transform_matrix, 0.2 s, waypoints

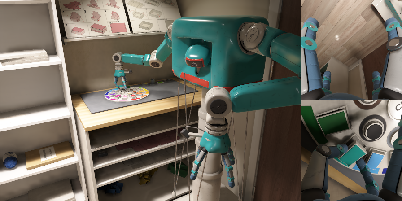R 233 -739 49, 0 -1 -100, 100 5 -1, 25, tips 0 -19 123, 90 0 113, 0 20 124, -92 0 112. L 343 424 108, 0 0 -100, 0 -100 0, 126, tips 0 73 123, 73 0 123, 0 -73 123, -73 0 123. Base. Camera 753 869 550, -40 -85 -35, -90 44 -4
right matrix: -0.052 0.999 -0.005 0.233 0.999 0.052 -0.008 -0.739 -0.008 -0.005 -1.000 0.049; gripper: 0.025; thumb: 0.000 -0.019 0.123; index: 0.090 0.000 0.113; middle: 0.000 0.020 0.124; ring: -0.092 0.000 0.112
left matrix: 1.000 0.001 -0.001 0.343 0.001 -1.000 0.000 0.424 -0.001 0.000 -1.000 0.108; gripper: 0.126; thumb: 0.000 0.073 0.123; index: 0.073 0.000 0.123; middle: 0.000 -0.073 0.123; ring: -0.073 0.000 0.123
base: 0.000 0.000 0.000

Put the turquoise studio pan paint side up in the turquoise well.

right matrix: -0.046 0.999 -0.005 0.232 0.999 0.046 -0.008 -0.739 -0.008 -0.005 -1.000 0.047; gripper: 0.010; thumb: 0.000 -0.017 0.122; index: 0.091 0.000 0.113; middle: 0.000 0.015 0.122; ring: -0.093 0.000 0.112
left matrix: 1.000 0.000 -0.001 0.343 0.000 -1.000 0.000 0.424 -0.001 0.000 -1.000 0.108
